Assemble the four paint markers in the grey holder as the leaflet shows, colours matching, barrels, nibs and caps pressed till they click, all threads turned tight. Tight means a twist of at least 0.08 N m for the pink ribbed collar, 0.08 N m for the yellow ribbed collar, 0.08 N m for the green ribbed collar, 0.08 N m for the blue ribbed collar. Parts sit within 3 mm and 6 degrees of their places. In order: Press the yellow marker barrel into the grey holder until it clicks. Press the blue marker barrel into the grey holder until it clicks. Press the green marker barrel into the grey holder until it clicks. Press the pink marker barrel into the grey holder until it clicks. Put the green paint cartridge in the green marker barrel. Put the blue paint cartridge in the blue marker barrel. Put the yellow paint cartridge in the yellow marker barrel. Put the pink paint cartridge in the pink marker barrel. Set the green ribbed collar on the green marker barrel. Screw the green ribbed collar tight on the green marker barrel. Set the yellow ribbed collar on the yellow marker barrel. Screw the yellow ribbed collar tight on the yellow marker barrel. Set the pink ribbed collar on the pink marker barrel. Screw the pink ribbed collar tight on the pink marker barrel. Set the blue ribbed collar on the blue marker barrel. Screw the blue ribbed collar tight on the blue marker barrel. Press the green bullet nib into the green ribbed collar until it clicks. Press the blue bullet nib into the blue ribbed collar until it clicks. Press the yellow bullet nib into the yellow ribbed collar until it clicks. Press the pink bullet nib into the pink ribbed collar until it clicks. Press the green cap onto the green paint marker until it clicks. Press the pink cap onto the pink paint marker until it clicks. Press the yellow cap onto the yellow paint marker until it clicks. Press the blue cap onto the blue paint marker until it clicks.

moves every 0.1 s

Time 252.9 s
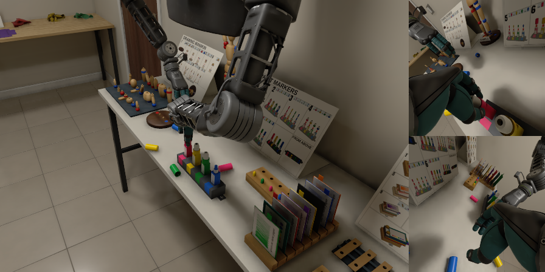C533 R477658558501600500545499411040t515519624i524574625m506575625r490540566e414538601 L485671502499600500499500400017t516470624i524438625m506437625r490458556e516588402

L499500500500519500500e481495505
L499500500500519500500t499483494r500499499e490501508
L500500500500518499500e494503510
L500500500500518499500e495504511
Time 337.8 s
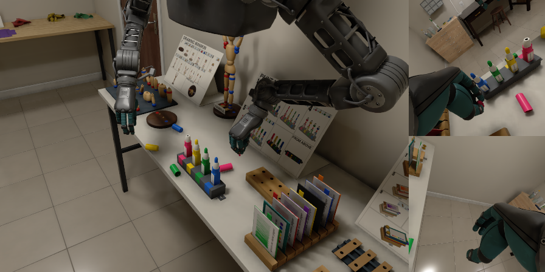C533 R439642480500600500495500400040t515519625i523574625m506575625r490540566e431573592 L529657473507600505585491551000t515463624i525444626m506452624r490458556e598574414

L445482535500501500500
L445484536500501500500e472536541
L446488534500502500500
L448491533
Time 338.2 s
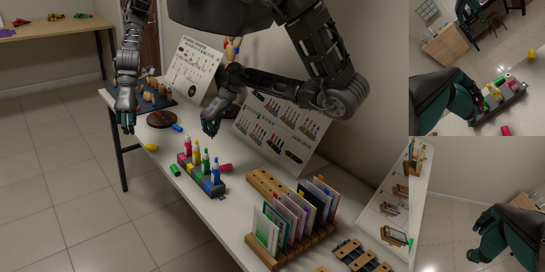C533 R439642480500600500495500400040t515519625i523574625m506575625r490540566e431573592 L508651487508600505586491550000t515463624i525444626m506452624r490458556e586590433

L454496529501501500500
L461501525e468517528
L471507518500501500500t502488496i497512495r500499500
L480512513t502490497m500499500
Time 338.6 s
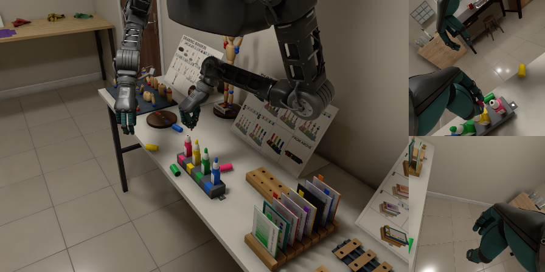C533 R439642480500600500495500400040t515519625i523574625m506575625r490540566e431573592 L488651499508600505587491548000t515463624i525444626m506452624r490458556e573597447

L490514506
L497513501i497511496
L500507500t503490497
L501502500
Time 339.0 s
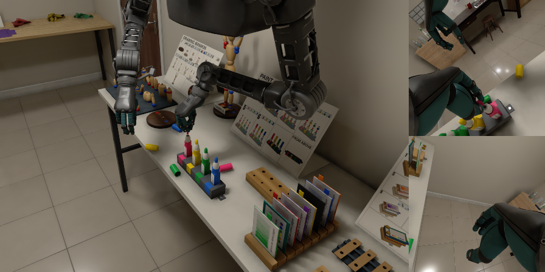C533 R439642480500600500495500400040t515519625i523574625m506575625r490540566e431573592 L485656501508600505587491548000t515463624i525444626m506451624r490457556e570598448

hold
hold
L500501499502500501500
L500502499504500502500
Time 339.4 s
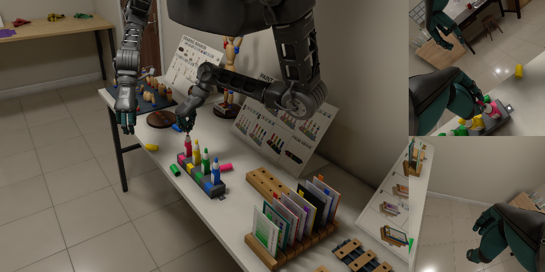C533 R439642480500600500495500400040t515519625i523574625m506575625r490540566e431573592 L485656501508600506587490548000t515463624i525444626m506451624r490457556e571598448

L501503498504500503500
L502503498504500502500
L501504498503500501500
L500505499
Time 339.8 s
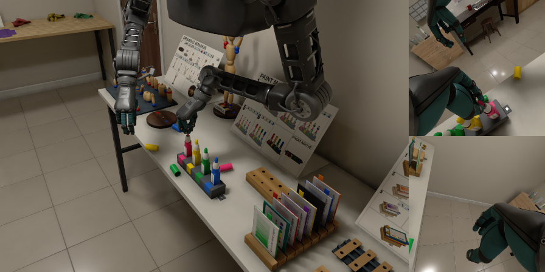C533 R439642480500600500495500400040t515519625i523574625m506575625r490540566e431573592 L486657500505599512588490547000t515463624i525444626m506451624r490457556e572598445

L500505500
L500504500
L500503500
hold
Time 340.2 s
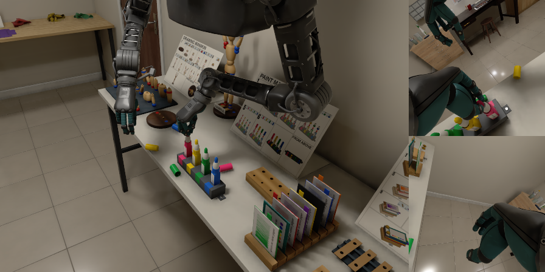C533 R439642480500600500495500400040t515519625i523574625m506575625r490540566e431573592 L485659501505599512588490547000t515463624i525444626m506451624r490457556e572598445

hold
hold
L500501500
L500503500
L500505500
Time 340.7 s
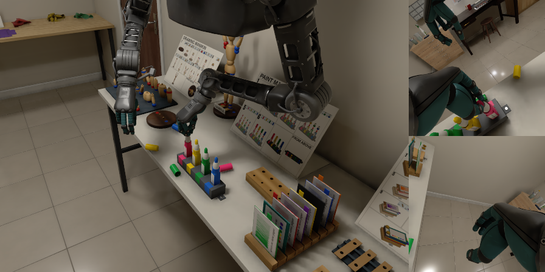C533 R439642480500600500495500400040t515519625i523574625m506575625r490540566e431573592 L485660501505599512588490547000t515463624i525444626m506451624r490457556e572598445

L501506500
L501506499
L502508499t504488496i496513495m500500501
L502508499499500499500t504487495i496513494
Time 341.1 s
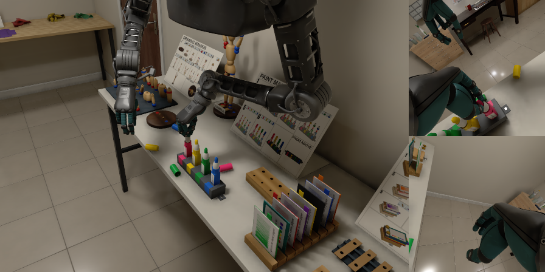C533 R439642480500600500495500400040t515519625i523574625m506575625r490540566e431573592 L485661501504599512588491547000t515463624i524445626m506452624r490457556e572598445

L503508499t504485495i496514494m500500501
Li497513495
L503507498
hold
hold
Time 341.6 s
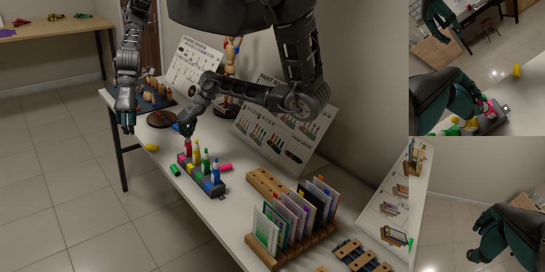C533 R439642480500600500495500400040t515519625i523574625m506575625r490540566e431573592 L485662501504599512588491547000t515463624i524445626m506453624r490457556e572598445

R503501500500498498500t500489500i500512500m500511500 L501504499t502492498i499506498
R506504500500495495500t500482500i500518500m500518500 L500501500500500500500t500499500i499500500m500499500
R510509501500493493500 L500501500t500502500i500498500m500498500
R516513502500492492500 L500500500t500504500i500496500m500496500
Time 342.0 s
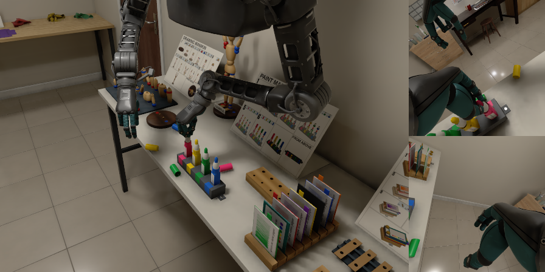C533 R442644480507600500501500400071t515504625i523590626m506590626r490540566e428572591 L485661501504599512588491547002t515465624i524443626m506452623r490457556e572598445

R522519504501491490500 L500495500t500510500i501488500m500485501r500501502
R526525505501489488500 L500488500t500519500i499483499m500470502r500501505e500500498
R530531505502487487500 L502481499t500513500i499485499m500474500r500501505
R533535506503486486500 L504477498499502500500i499492499m500487500r500501506
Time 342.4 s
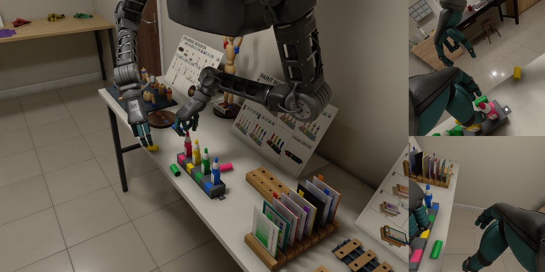C533 R454655482523597505518500402076t515501625i523592625m506592625r490540566e423575586 L485656501504599512588491547038t515480624i523427625m506426625r490458560e573598444

R534538505503486486500 L513478494499504500500i500498500m501499500r500501505
R532540505504487486500 L522481489499505500500r500501504
R528538503504488488500 L534487483499507500500
R522535502503490491500 L543492479498508501500e529480460
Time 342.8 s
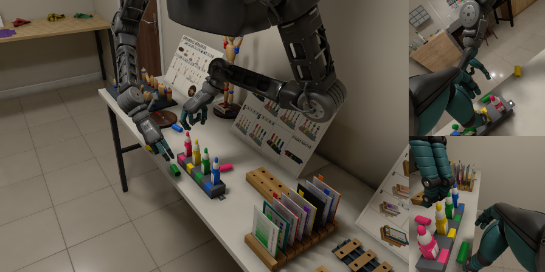C533 R468672484539590516538500407076t515501625i523592625m506592625r490540566e421583574 L495648496505599510591492540041t515481624i523425625m507425625r490459565e581594437

R515531501503493493500 L550497475498509501500r500500501
R509526501503495495500 L554501473498510501500
R504520501501497497500 L557504473498510501500
R501514501 L557506472498509501500
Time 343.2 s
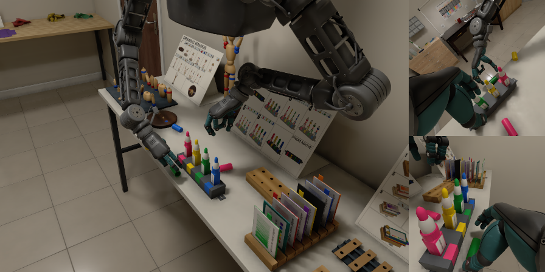C533 R473683485545586522545499411076t515501625i523592625m506592625r490540566e425590566 L518648484504600506596494527041t515481624i523425625m507425625r490459566e594579416

R499507500 L556508472499509502500e517456458
L556509472499509502500
L556511472498510501500
L554511474498510501500
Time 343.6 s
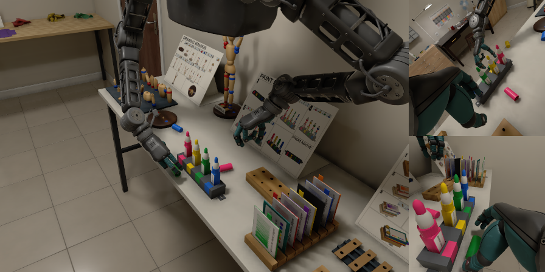C533 R473685485545586522545499411076t515501625i523592625m506592625r490540566e426590565 L543652471502600503599497513041t515481624i523425625m507425625r490459566e600559400

L548510476499508501500
L543509479499507501500
L535509483499507501500
L527507487499506501500
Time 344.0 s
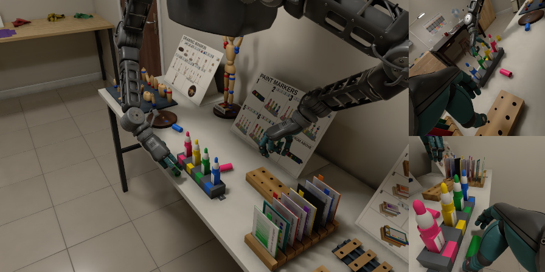C533 R473685485545586522545499411076t515501625i523592625m506592625r490540566e426590565 L561656462501600502600499501041t515481624i523425625m507425625r490459566e601548394

L518505490499504501500
L512503494500504500500
L506502497
hold
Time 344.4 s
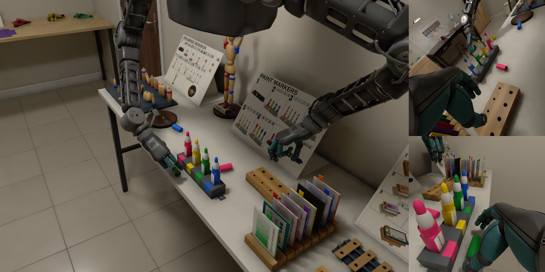C533 R473685485545586522545499411076t515501625i523592625m506592625r490540566e426590565 L567657459500600501600500495041t515481624i523425625m507425625r490459566e601546392

hold
R500505500t500504500i500495500m500495500
R500510500501499500500
R500513500t500504500i500495500m500495500
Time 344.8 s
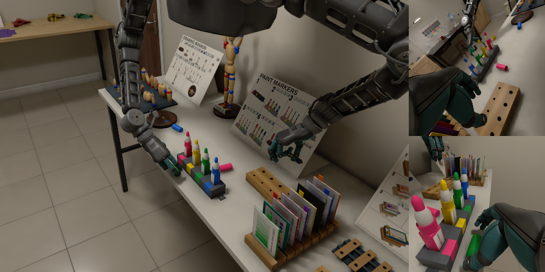C533 R473687485545586523546500411070t515504625i523588625m506589625r490540566e426591564 L567658459500600501600500495041t515481624i523425625m507425625r490459566e601546392

R500514500t500504500i500495500m500495500
R500513501i500495500m500495500
R501510500t500504500i500495500m500495500
R500506500t500504500i500495500m500495500
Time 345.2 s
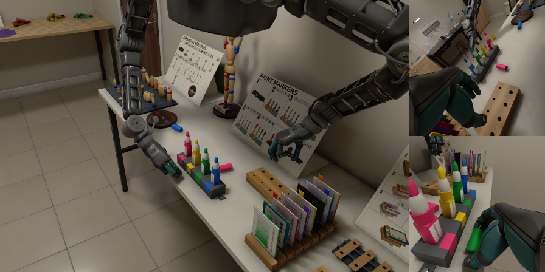C533 R473692485545586523546500411060t515507625i523582625m506583626r490540566e428593561 L567658459500600501600500495041t515481624i523425625m507425625r490459566e601546392

Rt500504500i500495500m500495500
Rt500504500i500495500m500495500
Rt500504500i500495500m500495500
Rt500504500i500495500m500495500
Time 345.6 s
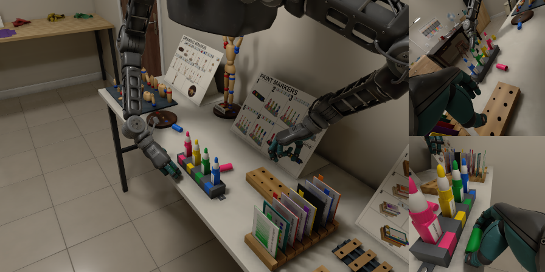C533 R473693485545586523546500411050t515512625i523576625m506578626r490540566e429594561 L567658459500600501600500495041t515481624i523425625m507425625r490459566e601546392

Rt500499500i500495500m500495500
Rt500504500i500499500m500499500
Rt500509499i500499500m500498499r500500498
Rt501515498i500498499m500497498r500500497
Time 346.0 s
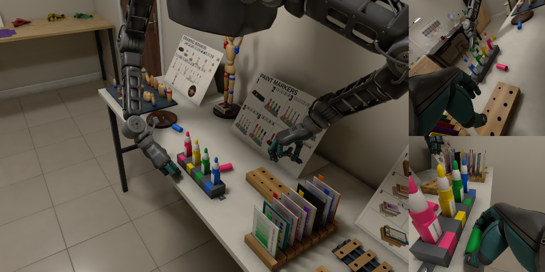C533 R473693485545586523546500411048t515512625i523575626m506576626r490540566e429594561 L567658459500600501600500495041t515481624i523425625m507425625r490459566e601546392

Rt501512499i500496499m500496499
Rt501512499i500492499m500492499r500500497
R501499500r500500497
R500494500i500493499m499492498
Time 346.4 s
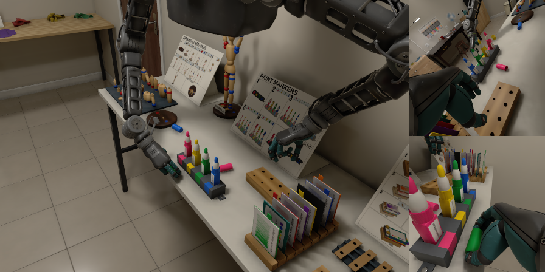C533 R473693485545586523546500411046t515513624i523574625m507576626r490540562e429594561 L567658459500600501600500495041t515481624i523425625m507425625r490459566e601546392

R500486500i500495499r500500497
R499477501
R499469505r500501497
R499463513
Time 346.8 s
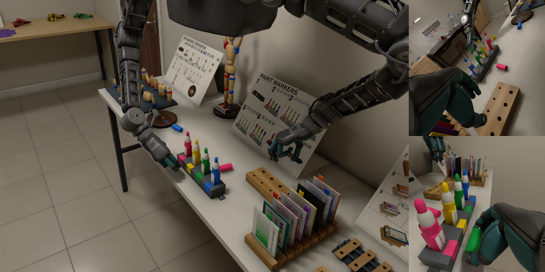C533 R473683486545586523546500411046t515513625i523574625m506576625r490541559e425590566 L567658459500600501600500495041t515481624i523425625m507425625r490459566e601546392

R498461522
R496465534r500501498
R495473545
R494486554
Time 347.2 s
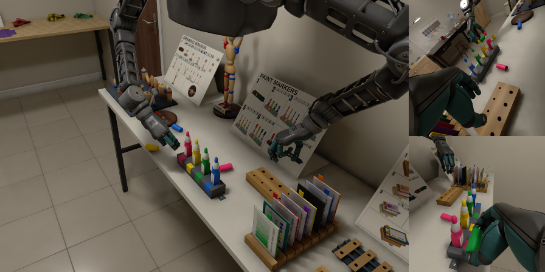C533 R471668500544587523546500411046t515513625i523574625m506575625r490542556e418576580 L567658459500600501600500495041t515481624i523425625m507425625r490459566e601546392

R494498558
R494512555
R494524550
R496533539
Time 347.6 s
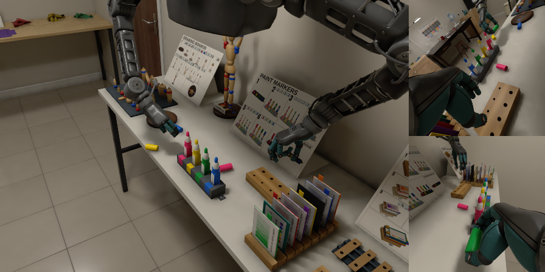C533 R469673524545586523546500411046t515513625i523574625m506575625r490542556e417565590 L567658459500600501600500495041t515481624i523425625m507425625r490459566e601546392

R497539529
R499538516
R500533507
R499524502
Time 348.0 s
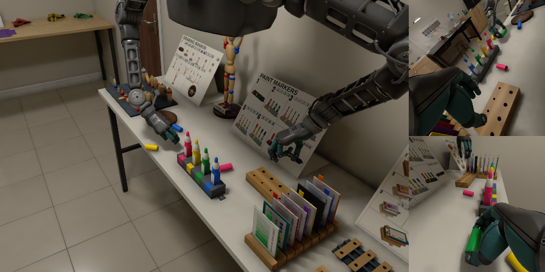C533 R469689532546586523546499411046t515513625i523574625m506575625r490542556e424573588 L567658459500600501600500495041t515481624i523425625m507425625r490459566e601546392

R499516500
R500508500
hold
hold
